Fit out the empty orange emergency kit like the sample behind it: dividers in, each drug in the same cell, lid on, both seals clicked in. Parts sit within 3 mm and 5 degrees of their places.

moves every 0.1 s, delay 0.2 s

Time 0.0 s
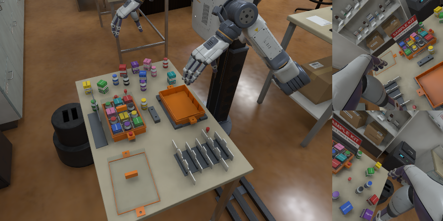C547 R458627490500600500408500460096t515488623i521606624m504606625r487607622l472604602e455596577 L530621405500600500592500540096t515512623i521394624m504394625r487393622l472396602e613629408

hold
R500498500 L500498500
R500494500e500494500 L500494500e500494500
R500488500e500488500 L500488500e500488500
R500483500e500482500 L500482500e500483500
R500478500e500479500 L500478500e500478500
R500473500e500475500 L500473500e500473499
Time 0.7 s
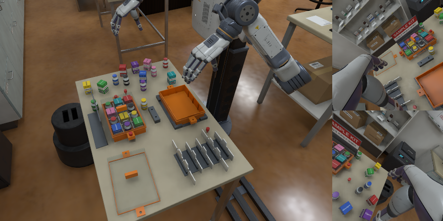C547 R458623490500600500408500460096t515488623i521606624m504606625r487607622l472604602e455592577 L530618405500600500592500540096t515512623i521394624m504394625r487393622l472396602e613624408

R500472500e501474500 L500472500e500472499
R500476500e500477500 L500476500e500477500
R500477500e500478500 L500478500e500478500
R500479500e500479500 L500479500e500479500
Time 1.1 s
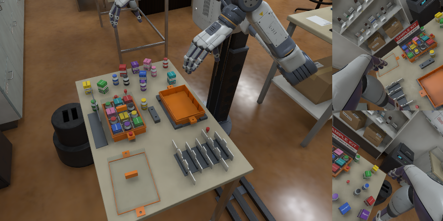C547 R458612490500600500408500460096t515488623i521606624m504606625r487607622l472604602e455582577 L530607405500600500592500540096t515512623i521394624m504394625r487393622l472396602e612613408

R500480500e500479500 L500480500e500480500
R500480500e500480500 L500480500e500480500
R500480500e500480500 L500480500e500480500
R500480500e500480500 L500480500e500480500
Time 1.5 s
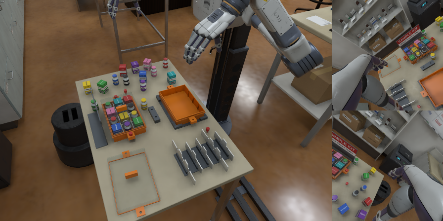C547 R458604490500600500408500460096t515488623i521606624m504606625r487607622l472604602e455573577 L530598405500600500592500540096t515512623i521394624m504394625r487393622l472396602e613605408

R500481500e500480500 L500481500e500481500
R500482500e500481500 L500482500e500482500
R500481500e500482500 L500481500e500481500
R500481500e500482500 L500481500e500481500
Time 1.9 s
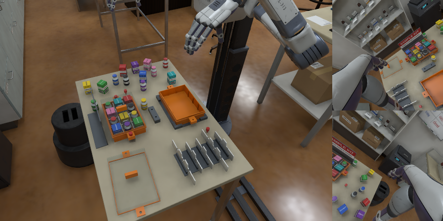C547 R458596490500600500408500460096t515488623i521606624m504606625r487607622l472604602e455565577 L530590405500600500592500540096t515512623i521394624m504394625r487393622l472396602e613597408

R500481500e500481500 L500481500e500481500
R500483500e500482500 L500483500e500483501
R500480500e500480500 L500480500e500480500
R500480500e500480500 L500480500e500480500
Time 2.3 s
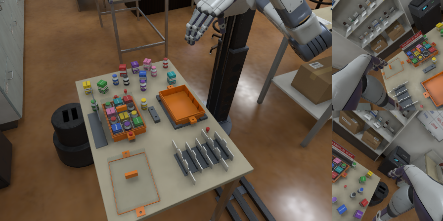C547 R458588490500600500408500460096t515488623i521606624m504606625r487607622l472604602e455557577 L530583405500600500592500540096t515512623i521394624m504394625r487393622l472396602e613589408

R500481500e500481500 L500481500e500481500
R500486500e499484500 L500486500e500486501
R500492500e499489501 L500492500e500492502
hold
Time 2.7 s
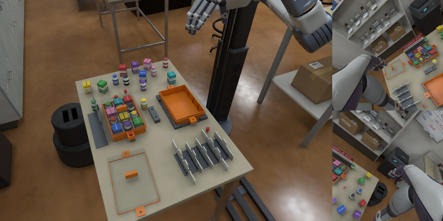C547 R458580490500600500408500460096t515488623i521606624m504606625r487607622l472604602e455550577 L530575405500600500592500540096t515512623i521394624m504394625r487393622l472396602e613582408

hold
hold
hold
L500499500
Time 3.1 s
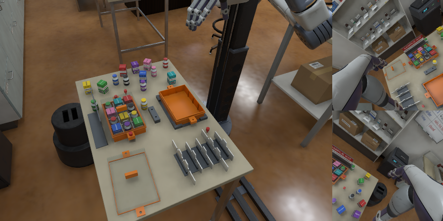C547 R458579490500600500408500460096t515488623i521606624m504606625r487607622l472604602e454549577 L530574405500600500592500540096t515512623i521394624m504394625r487393622l472396602e613581408

hold
B500505500
B500514501
B500525502
B500536502
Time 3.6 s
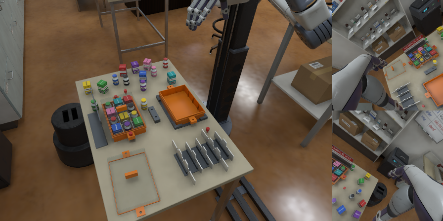C547 R458579489500600500408500460096t515488623i521606624m504606625r487607622l472604602e455548575 L531573404500600500592500540096t515512623i521394624m504394625r487393622l472396602e614581406

B500546502
B501554503
B501561504
B500564504
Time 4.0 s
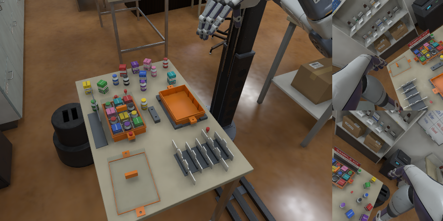C547 R466579470500600500409500459096t515488623i521606624m504606625r487607622l472604602e462549557 L539573386500600500591500540096t515512623i521394624m504394625r487393622l472396602e622581390

B501567504
B502569504
B501569504
B501566504
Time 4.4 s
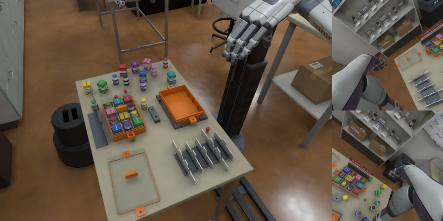C547 R478579443500600500409500458096t515488623i521606624m504606625r487607622l472604602e473548530 L552573360500600500591500542096t515512623i521394624m504394625r487393622l472396602e634581364

B502562504
B502556503
B501548503
B501539502
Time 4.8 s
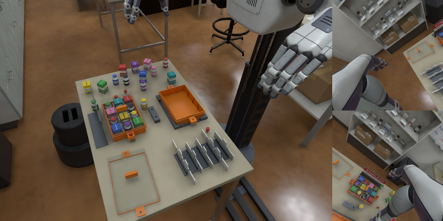C547 R490579416500600500410500457096t515488623i521606624m504606625r487607622l472604602e483548505 L564574334500600500590500543096t515512623i521394624m504394625r487393622l472396602e646581341

B502529502
B501518501
B500508501
hold
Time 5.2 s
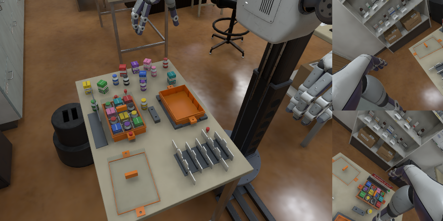C547 R495579403500600500410500457096t515488623i521606624m504606625r487607622l472604602e488548492 L570574321500600500590500543096t515512623i521394624m504394625r487393622l472396602e652581329

hold
hold
hold
hold
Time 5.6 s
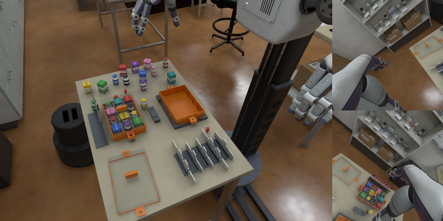C547 R495579405500600500410500457096t515488623i521606624m504606625r487607622l472604602e488548491 L570573323500600500590500543096t515512623i521394624m504394625r487393622l472396602e652581329

hold
hold
hold
hold
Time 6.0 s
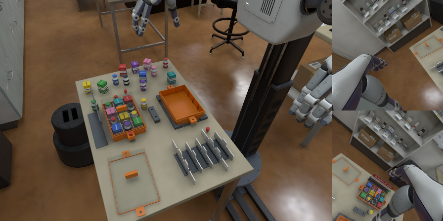C547 R495579404500600500410500457096t515488623i521606624m504606625r487607622l472604602e488548491 L570574322500600500590500543096t515512623i521394624m504394625r487393622l472396602e652581328

hold
hold
Li501500500r500508501l500501501
Li502500500m501500500r500538496l502520507
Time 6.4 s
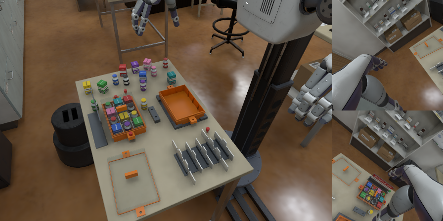C547 R495579404500600500410500457096t515488623i521606624m504606625r487607622l472604602e488548491 L570574322500600500590500543096t515512623i521394624m504394625r487393622l472396602e652581328

Lm502500500r502563471l505552498
Li502500500r502554450l507563471
Lr502527451l505542452
Lr501505473l502514464
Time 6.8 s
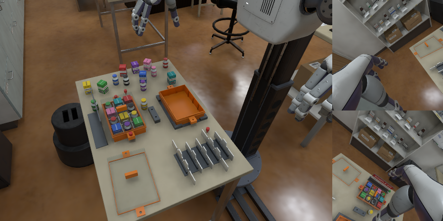C547 R495579404500600500410500457096t515488623i521606624m504606625r487607622l472604602e488548491 L570574322500600500590500543096t515512623i523395624m506394625r489455595l477448600e652581328

Ll500499482
Lr501500498l500499496
L498503501t500489501i500515501m500512500r500500498l501499496
L495508503t500488501
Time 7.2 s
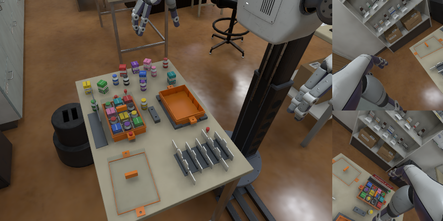C547 R495579404500600500410500457096t515488623i521606624m504606625r487607622l472604602e488548491 L570574322500600500590500543096t515512623i524395624m506394625r490460568l478461561e652581328

L491516506t500487501i500513500m500512500
L486525509t500488500i500510500m500512500
L482533511t500487500i500512500m500512500
L480537512t500488500i500512500m500512500
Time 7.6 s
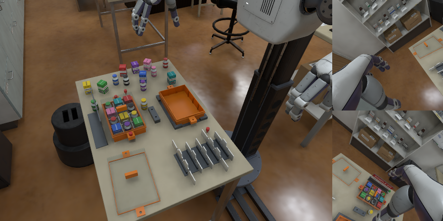C547 R495579404500600500410500457096t515488623i521606624m504606625r487607622l472604602e488548491 L567580324500600500590500543072t515497624i524412625m506409625r490460566l479461559e653583329

L479539512500501500500t500489500i500512500m500512500
L479539513t500490500i500512500m501512500
L479540513t500491500i500512500m501512500
L479539513t500491500i500506500m500511500
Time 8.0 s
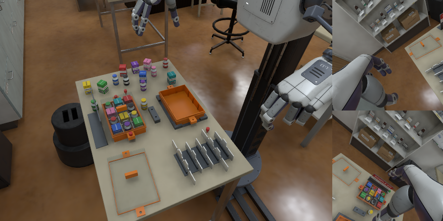C547 R495579404500600500410500457096t515488623i521606624m504606625r487607622l472604602e488548491 L558595329501600500591499542042t515483624i524428626m506425625r490460566l479461559e653585330

L479539512t500491500i500504500m500505500
L479539513500501501500t500496500m500504500
L479540512t500496500
L479540512t500497499i500502499m500503499
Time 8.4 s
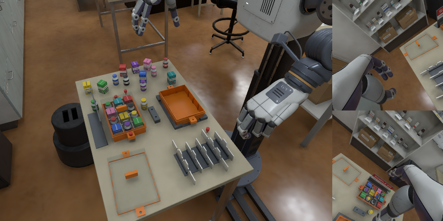C547 R495579404500600500410500457096t515488623i521606624m504606625r487607622l472604602e488548491 L550612335501600500591499542023t515473625i524435626m506434626r490460566l479461559e652581328

L478539512t500498500i500500499m500501500
L478540513
L479540513500501500500i500499500m500499500
L480540513i500500501
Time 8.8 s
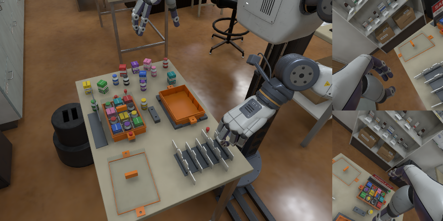C547 R495579404500600500410500457096t515488623i521606624m504606625r487607622l472604602e488548491 L541628340500600500591500542020t515471624i524436625m507436625r490460566l479461559e643594329

L480540513
L480539512
L480540512
L480540512499501500500
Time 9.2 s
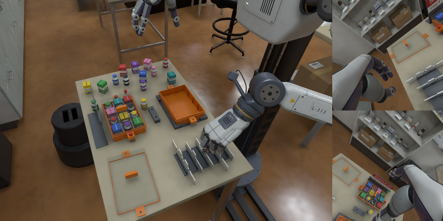C547 R495579404500600500410500457096t515488623i521606624m504606625r487607622l472604602e488548491 L533644345500600501591499541020t515471625i524436626m507436625r490460566l479461559e636608335

L480540512
L480540512
L481539512500500501500
L483538511
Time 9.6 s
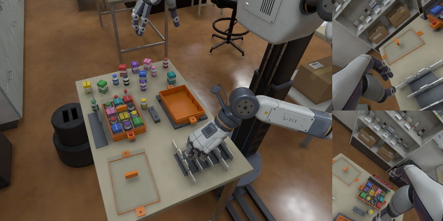C547 R495579404500600500410500457096t515488623i521606624m504606625r487607622l472604602e488548491 L525661350501600500592499540020t515471625i524436626m507436625r490460566l479461559e628619342

L487532508
L491526506
L495518503
hold
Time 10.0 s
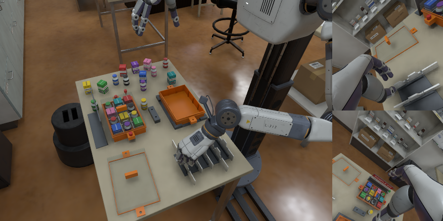C547 R495579404500600500410500457096t515488623i521606624m504606625r487607622l472604602e488548491 L519674354500600500592500540020t515471625i524436626m507436625r490460566l479461559e624626349

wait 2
L500500500
L500501500t500494500i500506500m500505500
L500504500
L501507499t500494500i500506500m500505500
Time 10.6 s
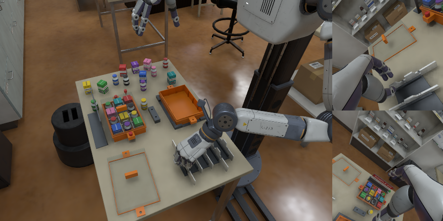C547 R495579404500600500410500457096t515488623i521606624m504606625r487607622l472604602e488548491 L519677354500600500592500540020t515471625i524436626m507436625r490460566l479461559e623627350

L501511500t500495500i500507500m500505500
L501511500t500495500i500506500m500505500
L500508500t500495500i500507499m500505500
L500503500t500495500m500505500
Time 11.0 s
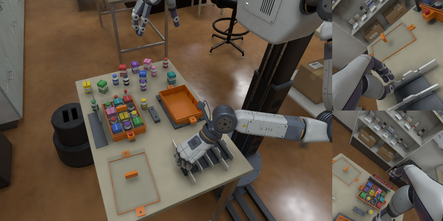C547 R495579404500600500410500457096t515488623i521606624m504606625r487607622l472604602e488548491 L519680354500600500592500540005t515463625i524444626m507443625r490460566l479461559e624628351

Lt500498499i499503499m500501500
Lt501491497i498505499m499502499r500499499l500500499
Lt501485494i497508497m499505497r500500497l500500497
Lt502481493i497510496m499507496
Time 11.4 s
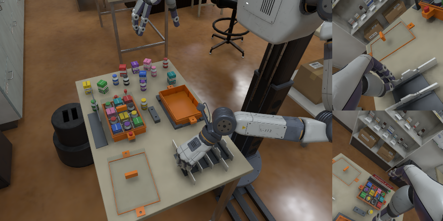C547 R495579404500600500410500457096t515488623i521606624m504606625r487607622l472604602e488548491 L519681354500600500592500540000t515462625i524447626m507446626r490460566l479461559e624628351

Lr500500497
L500499500t502482493i498511496m500507496r500500497l501499498
L500490500l501499498
L500481502r500500497l501499498
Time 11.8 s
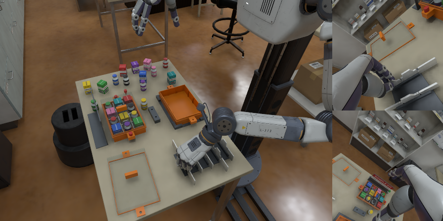C547 R495579404500600500410500457096t515488623i521606624m504606625r487607622l472604602e488548491 L519681354500600500592500540000t515460624i524448626m506447625r490460562l479461557e624628351

L499474512m499507497l500500498
L498473525500501500500r500499497l500500498
L497476538500501501500
L497482546r500499498l500499498
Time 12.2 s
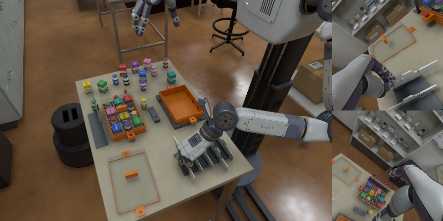C547 R495579404500600500410500457096t515488623i521606624m504606625r487607622l472604602e488548491 L519673357500600500592500540000t515460624i525449626m506446625r490460559l479460554e623627350

L497487550499500501500e486514518
L497491550499500501500e484514521
L496493550r500499499l500499499e484515524
L497494551500500501500e483515527
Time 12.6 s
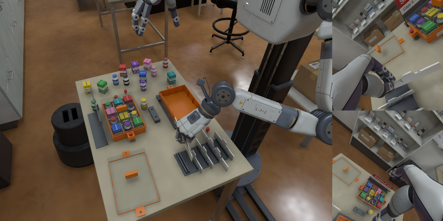C547 R495579404500600500410500457096t515488623i521606624m504606625r487607622l472604602e488548491 L518666376498600499592502539000t515460624i525449626m506446625r490459557l478459552e618633358

L497496551
L497497552500500501500t503482493i496510496r499498499
L497498551499500501500
L497500550
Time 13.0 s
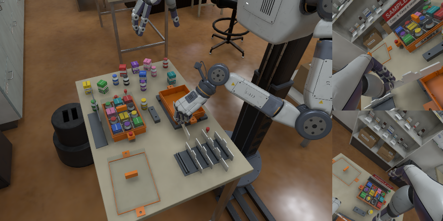C547 R495579404500600500410500457096t515488623i521606624m504606625r487607622l472604602e488548491 L517664396497600499592504539000t515460624i525449626m506446625r490458556l478458551e611639370

L497502551500500501500
L497504549500500501500e486507531
L498508540
L498511528
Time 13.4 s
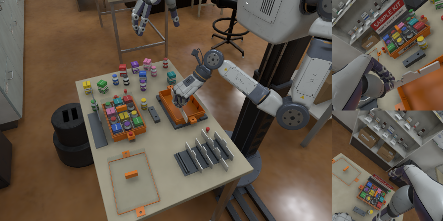C547 R495579404500600500410500457096t515488623i521606624m504606625r487607622l472604602e488548491 L516664417495600498592505540000t515460624i524448626m506446625r490457556l478458551e605643384

L499509514
L500503505
hold
hold
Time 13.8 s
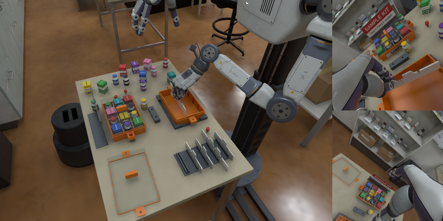C547 R495579404500600500410500457096t515488623i521606624m504606625r487607622l472604602e488548491 L515668427495600498592506540000t515460624i524448626m506446625r490457556l478458551e604644389

hold
L500501500500499500500
L500502500499497500500
L500502500499495500500
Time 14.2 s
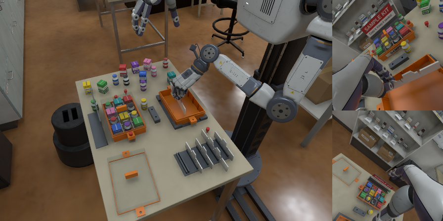C547 R495579404500600500410500457096t515488623i521606624m504606625r487607622l472604602e488548491 L515668427495600498591506540000t515460624i524448626m506446625r490457556l478458551e604644389

L501502500499494501500
L500503500499495501500
L500505500499497500500
L500505501
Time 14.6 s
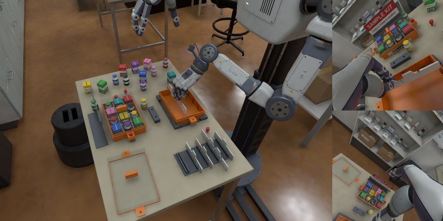C547 R495579404500600500410500457096t515488623i521606624m504606625r487607622l472604602e488548491 L515669427494600496588507546000t515460624i524448626m506446625r490457556l478458551e604644391

L500505502
L499504502
L499504501
L500504500501500500500
